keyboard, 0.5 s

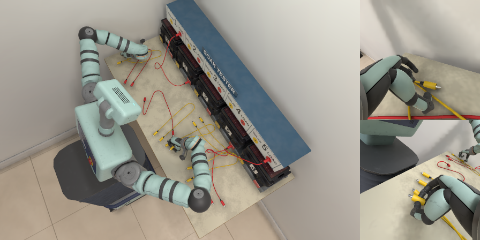R -16 1238 341, -25 94 -22, -66 0 75, 1, tips 15 29 90, 16 48 91, 5 37 57. L -291 1249 951, 1 90 43, 100 0 -1, 34, tips 13 -8 92, 13 -71 93, 6 -37 62. Base. Camera 1265, 2 93 38, 100 -2 0

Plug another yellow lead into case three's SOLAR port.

R> d2 r15 w36 i9 q29 l14 x1 index 0 -2 -1 middle 0 1 -3 L> a2 r9 s2
